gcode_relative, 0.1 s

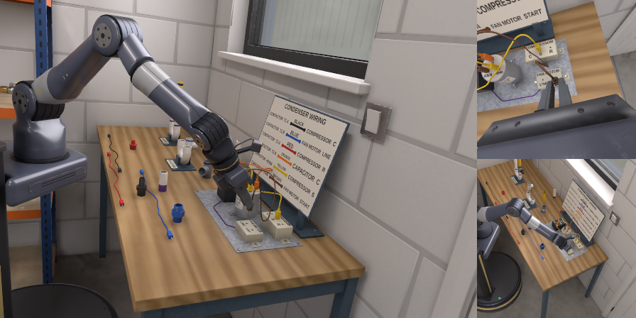R 86 -669 123, 40 -38 -83, -68 -73 1, 11. Base. Camera -786 -927 517, 90 31 -30, 36 -93 12

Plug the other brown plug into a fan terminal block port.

G91 G1 X6.5 Y-2.0 Z-5.1 A-1.2 B-1.3 C-1.0 S0.0
